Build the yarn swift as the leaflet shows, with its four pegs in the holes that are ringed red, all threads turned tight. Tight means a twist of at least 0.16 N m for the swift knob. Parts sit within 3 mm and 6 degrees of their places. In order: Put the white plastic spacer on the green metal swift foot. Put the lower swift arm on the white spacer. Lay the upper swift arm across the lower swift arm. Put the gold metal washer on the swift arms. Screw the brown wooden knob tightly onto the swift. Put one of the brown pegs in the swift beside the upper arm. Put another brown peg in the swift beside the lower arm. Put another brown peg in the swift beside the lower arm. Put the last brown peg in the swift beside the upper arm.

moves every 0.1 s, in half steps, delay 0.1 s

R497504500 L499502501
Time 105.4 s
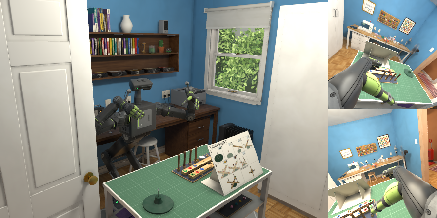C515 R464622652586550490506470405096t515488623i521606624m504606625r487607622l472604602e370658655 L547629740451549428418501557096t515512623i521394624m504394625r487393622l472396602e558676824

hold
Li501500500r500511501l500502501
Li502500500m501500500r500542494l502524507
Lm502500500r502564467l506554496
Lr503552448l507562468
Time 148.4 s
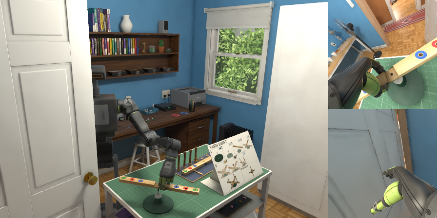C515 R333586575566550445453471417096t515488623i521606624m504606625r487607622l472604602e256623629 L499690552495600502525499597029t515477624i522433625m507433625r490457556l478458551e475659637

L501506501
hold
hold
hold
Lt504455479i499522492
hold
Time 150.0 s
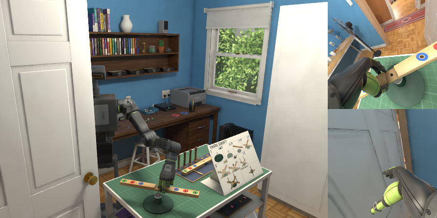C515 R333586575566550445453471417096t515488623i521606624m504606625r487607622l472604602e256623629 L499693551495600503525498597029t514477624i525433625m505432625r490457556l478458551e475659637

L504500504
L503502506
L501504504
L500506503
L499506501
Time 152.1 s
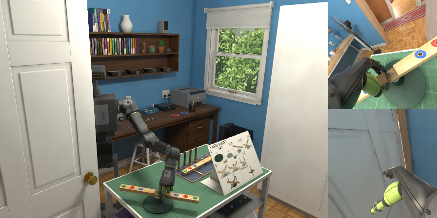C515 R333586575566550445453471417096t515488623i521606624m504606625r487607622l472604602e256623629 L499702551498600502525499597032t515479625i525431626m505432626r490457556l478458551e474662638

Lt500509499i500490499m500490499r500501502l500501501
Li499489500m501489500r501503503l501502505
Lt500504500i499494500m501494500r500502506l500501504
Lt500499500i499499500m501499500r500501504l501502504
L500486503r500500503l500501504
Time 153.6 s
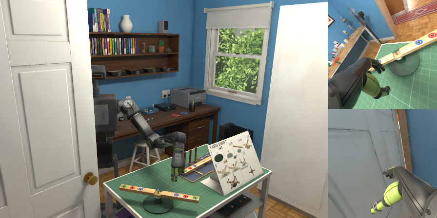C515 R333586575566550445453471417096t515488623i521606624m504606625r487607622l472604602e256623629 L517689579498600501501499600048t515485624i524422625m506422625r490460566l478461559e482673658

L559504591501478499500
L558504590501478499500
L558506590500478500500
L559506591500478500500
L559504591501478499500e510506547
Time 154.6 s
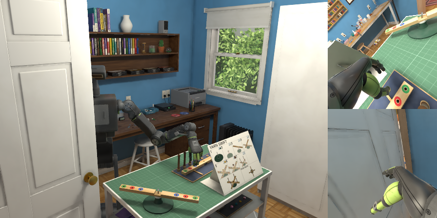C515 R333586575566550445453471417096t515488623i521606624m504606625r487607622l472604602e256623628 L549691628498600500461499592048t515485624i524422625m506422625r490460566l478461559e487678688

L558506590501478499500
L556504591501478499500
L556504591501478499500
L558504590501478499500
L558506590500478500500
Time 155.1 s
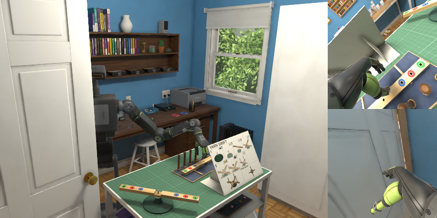C515 R333586575566550445453471417096t515488623i521606624m504606625r487607622l472604602e256623628 L563692650499600500444499583048t515485624i524422625m506422625r490460566l478461559e489676696

L553506586501478499500
L546510576501478499500
L536520558500482497500
L523540539
L512548523
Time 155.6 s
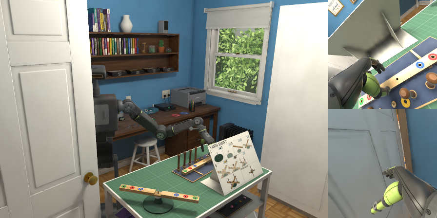C515 R333586575566550445453470417096t515488623i521606624m504606625r487607622l472604602e256623628 L575695670499600499430500572048t515485624i524422625m506422625r490460566l478461559e492673702

L504540510
L501524501
L499510499
hold
hold
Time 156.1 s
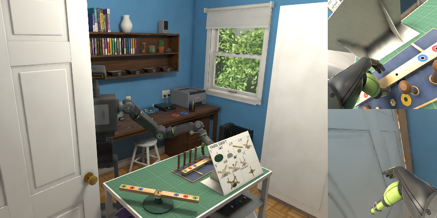C515 R333586575566550445453470417096t515488623i521606624m504606625r487607622l472604602e256623628 L576702672500600500430500572048t515485624i524422625m506422625r490460566l478461559e491674703

hold
hold
hold
L499500499
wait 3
L499520499
L500538497
L499542499500498500500
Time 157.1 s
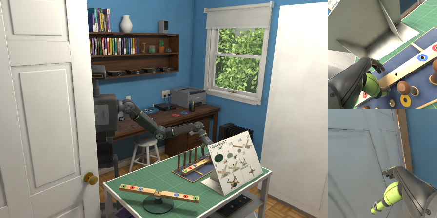C515 R333586575566550445453470417096t515488623i521606624m504606625r487607622l472604602e256623628 L576706671499600500430500572048t515485624i524422625m506422625r490460566l478461559e490675702

L500534500
L500528500
L499520499
hold
L499504501
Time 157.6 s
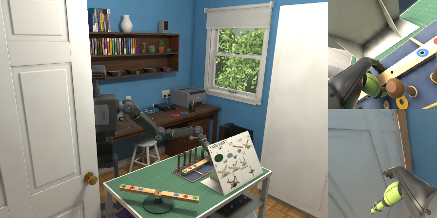C515 R333586575566550445453470417096t515488623i521606624m504606625r487607622l472604602e256623628 L576713671500600500430500571048t515485624i524422625m506422625r490460566l478461559e489676701

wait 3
Lt500495500i500505500m500505500
hold
Li500505500
Lt500497500i500505500m500504500
Lt500497500i500505500m500504500
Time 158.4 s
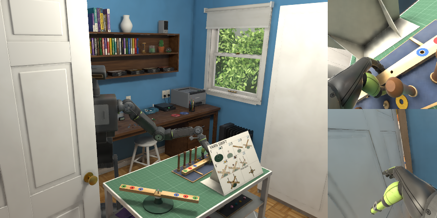C515 R333586575566550445453470417096t515488623i521606624m504606625r487607622l472604602e256623628 L577713671500600500430500571038t515480624i524427625m506427625r490460566l478461559e489676702

Li500505500m500504500
Lt500497500i499500500m500504500
Lt499500500i500501500m501500500
Lt501483496i499509497m500507497r500500498l501500499
Lt503466489i498519495m499515494r500500497l501500497
Lt505455480i497524491m499521490
Lt505457481i497523492m499520491r500500497l501500497
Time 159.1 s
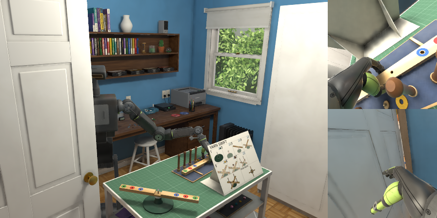C515 R333586575566550445453470417096t515488623i521606624m504606625r487607622l472604602e256623628 L577713671500600500430500571030t515477624i524432625m506431624r490460564l479461558e489676702

Lt505456480i497525491m499522491r500500497l501499497
hold
L501494499497500503500r500500497l500500498
L506482497490500510500l500500498
L507460493489500509500t506456479r500499497l500500498
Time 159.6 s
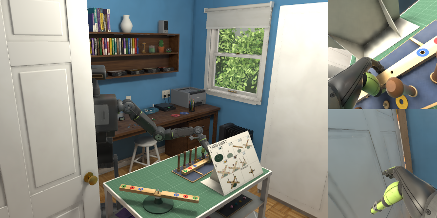C515 R333586575566550445453470417096t515488623i521606624m504606625r487607622l472604602e256623628 L577712671498600498430499571029t515476624i524432625m507432625r490460560l479460554e490674701

L506438489494500506500
L496424476
L481420456r500499499l500499499e508492480
L460438438500496500500
L443464421500488500500
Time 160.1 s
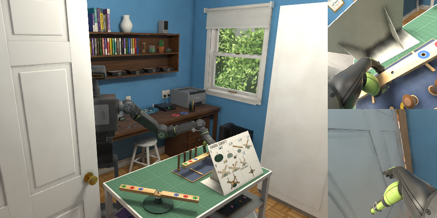C515 R333586575566550445453470417096t515488623i521606624m504606625r487607622l472604602e256623628 L575694663494600494429500571029t515476624i524432625m507432625r490459557l479460552e493672697

L433484417499484501500r499499499l500499499
L430492414499484501500
L430494417499486501500
L430496417499488501500
L430494417500490500500
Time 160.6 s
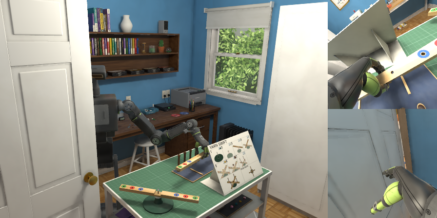C515 R333586575566550445453470417096t515488623i521606624m504606625r487607622l472604602e256623628 L559691643495600494421500561029t515476624i524432625m507432625r490458556l478459551e485681690

L430494417501488501500
L431494416499488501500
L431496416499488501500
L430496417499488501500
L431494419499488501500
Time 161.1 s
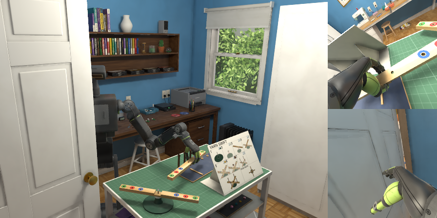C515 R333586575566550445453471417096t515488623i521606624m504606625r487607622l472604602e256623628 L541689620495600493415500552029t515476624i524432625m507432625r490458556l478458551e477685679

L431494419500490500500
L431494419500490500500
L430494417499488501500
L430494417499488501500
L430496417500488500500
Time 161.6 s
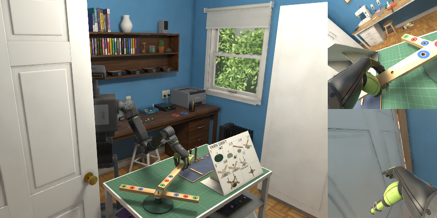C515 R333586575566550445453471417096t515488623i521606624m504606625r487607622l472604602e256623628 L522687597496600492409499542029t515476624i524432625m507432625r490458556l478458551e468686663

L433496417500488500500
L431494419499488501500e478472439
L431494419499488501500e481468442
L436496423500488500500t507456479r500499499
L438496426500488500500
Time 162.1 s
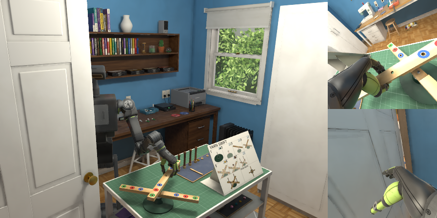C515 R333586575566550445453471417096t515488623i521606624m504606625r487607622l472604602e256623628 L503686574496600492405499531029t515476624i524432625m507432625r490458556l478458551e460680648

L453500443499492501500
L474512472497496500500
L493516493
hold
hold
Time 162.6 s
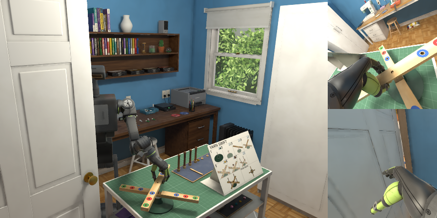C515 R332587575566550445453471417096t515488623i521606624m504606625r487607622l472604602e256623628 L493687562497600492403499525029t516476624i524432625m507432625r490457556l478458551e454676639

hold
hold
L500502503
hold
L503508503501500501500
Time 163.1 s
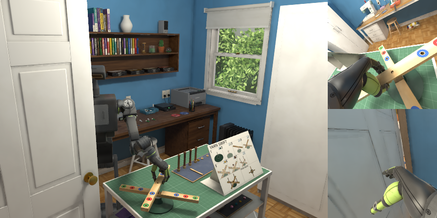C515 R332587575566550445453471417096t515488623i521606624m504606625r487607622l472604602e256623628 L493688562497600492403499525029t516476624i524432625m507432625r490457556l478458551e453676639

L504522504506500500500
L504528504506500500500
L504524504503500500500
L504514504
L501506504500500500500
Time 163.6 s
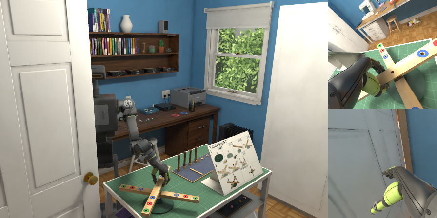C515 R332587575566550445453471417096t515488623i521606624m504606625r487607622l472604602e256623628 L494693562497600495403498525029t516476624i524432625m507432625r490457556l478458551e453677640

hold
L501500501500500500500
hold
hold
hold
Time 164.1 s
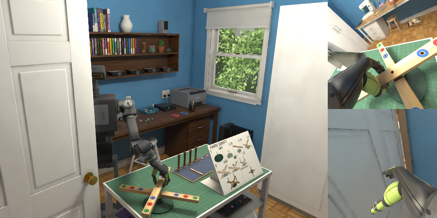C515 R332586575566550445453471417096t515488623i521606624m504606625r487607622l472604602e256623628 L494693562497600496403498525029t516476624i524432625m507432625r490457556l478458551e453676640

hold
hold
hold
L503502506
hold
hold
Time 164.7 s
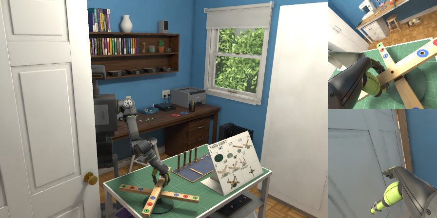C515 R332587575566550445453471417096t515488623i521606624m504606625r487607622l472604602e256623628 L494693563497600496403498525029t516476624i524432625m507432625r490457556l478458551e454677640

hold
L501504501
L501508501496500499500
L500508503
L499506501
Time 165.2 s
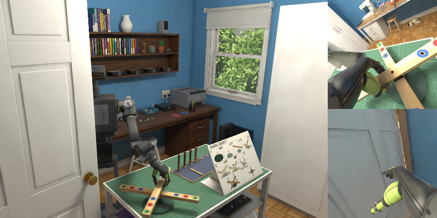C515 R332587575566550445453471417096t515488623i521606624m504606625r487607622l472604602e256623628 L494695563498600494403499525029t516476624i524432625m507432625r490457556l478458551e453678641

L501504501500500500500
L504504501
Le513494498
L504502504
L503502508e516498504
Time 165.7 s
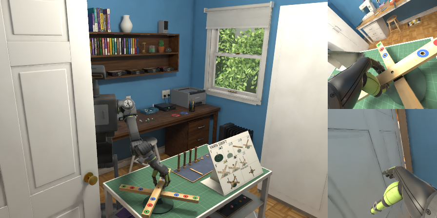C515 R332587575566550445453471417096t515488623i521606624m504606625r487607622l472604602e256623628 L494695563498600495403499525029t516476624i524432625m507432625r490457556l478458551e455678641

L501502507i497524492e516498504
L500504503e508496500
hold
L501506501
L501506501
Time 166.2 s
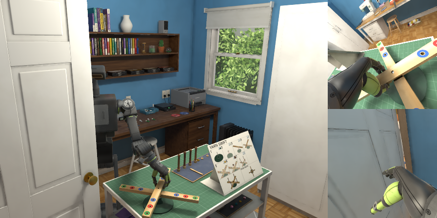C515 R333586575567550445453471417096t515488623i521606624m504606625r487607622l472604602e256623628 L494696563498600494403499525029t517476624i525432626m507432625r490457556l478458551e456678642

hold
L501502501
hold
hold
hold
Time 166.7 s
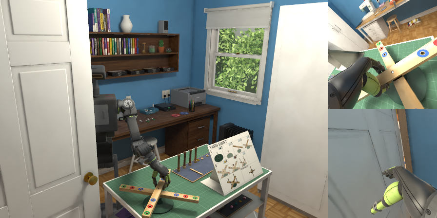C515 R332586575566550445453471417096t515488623i521606624m504606625r487607622l472604602e256623628 L494697563498600494403499525029t517476624i525432626m507432625r490457556l478458551e456678642

L500508503500500500500
L501516501503500500500e511496500
L501520501504500499500e517494500
L503518503504500499500e514494500
L501518504e507496501
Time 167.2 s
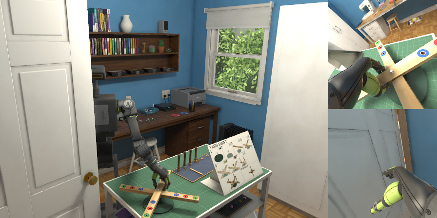C515 R332587575566550445453471417096t515488623i521606624m504606625r487607622l472604602e256623628 L494700563499600497403500525029t517476624i525432626m507432625r490457556l478458551e458678643

L503516503
hold
hold
hold
hold
L500506503t502475492i498512496m498511496
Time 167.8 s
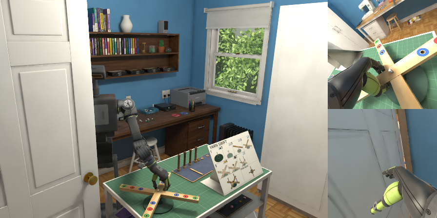C515 R332587575566550445453471417096t515488623i521606624m504606625r487607622l472604602e256623628 L494702563499600497403500525029t516476624i525432626m507432625r490457556l478458551e459678643

Lt501500500i500500501m500501500
Lt500502500i500498500m500498500
Lt500504500i500496500m501496500
Lt499509500i500491499m500490500r500501502l500501501
Lt499509500i499490499m500489500r500503503l501502505
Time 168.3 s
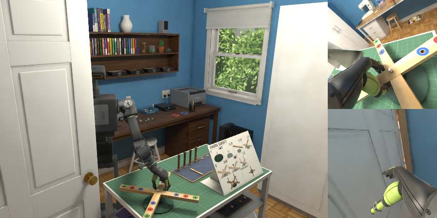C515 R333587575567550445453471417096t515488623i521606624m504606625r487607622l472604602e256623628 L494702563499600498403499525039t516481624i525427626m507427625r490458556l478459551e459678644

Lt499504500i499494500m499495500r500502506l500501504
Li499499500r500501504l501502504
L501492501t499498500l500501504
L501476501r500500502l501501504
L503468503r500500502l500499503
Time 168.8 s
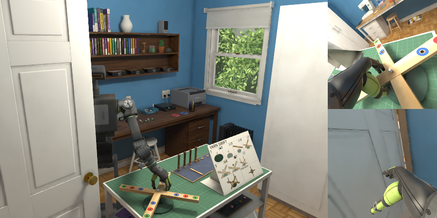C515 R332586575566550445453471417096t515488623i521606624m504606625r487607622l472604602e256623628 L494700563499600497403499525048t515485624i524422626m507422625r490460562l478461558e459677643

L503470503t500499500r500500502l501500502
L501476501r500500502l500500501
L501482501r500500502
L501490501r500500502
hold
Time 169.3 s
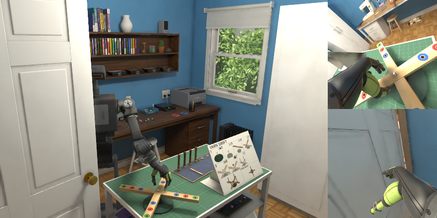C515 R332586575566550445453471417096t515488623i521606624m504606625r487607622l472604602e256623628 L494694563499600497403499525048t515485624i524422626m507422625r490460565l478461560e459675641

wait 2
Lt500501500i499499500m500501500
Lt500506501i498492501m499510497
Lt500516501i495482501m498528478
Lt500523499i494479499m499533459
Lt500521498i494481497m501522460
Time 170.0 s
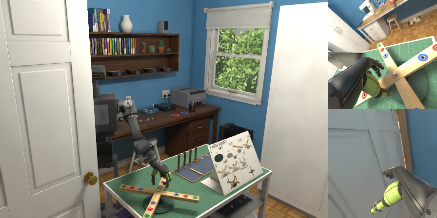C515 R332586575566550445453471417096t515488623i521606624m504606625r487607622l472604602e256623628 L494694563499600498403499525057t515499625i520405627m505449604r490460566l478461560e459675641

Li495489497m501507472
Lt500506499m501502490
Lm501500494
hold
L506488511t500489501i500512502
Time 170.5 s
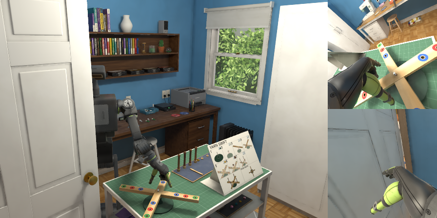C515 R332586575566550445453471417096t515488623i521606624m504606625r487607622l472604602e256623628 L494694563499600498403499525072t515512623i515394623m507456575r490460566l478461560e459675641

L513464524500502500500t500488501
L529456548500504500500t500487500i500513501
L545472574500506500500t500490496i500511492
L555486593501508499500t500489489i500511488
L558490598501508499500t501488483i501511483
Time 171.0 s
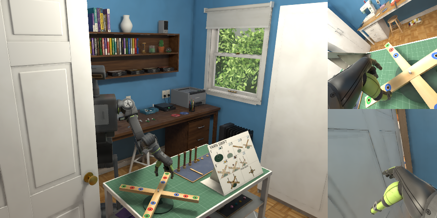C515 R332586575567550445453471417096t515488623i521606624m504606625r487607622l472604602e256623628 L503686577499600498404500529041t515493620i515416619m507456574r490460566l478461560e467679650

L558490598500508500500t501490486i502510489
L556492597500506500500t500494496i500502498
L553492597501506499500t500489498i501509497m500500498r500500498l501499498e540508573
L553492597501508499500t500497499i500502499m499500500r500500501l501500500
L556490597500508497500t500493497i501507497m500500499r500500499l500500499
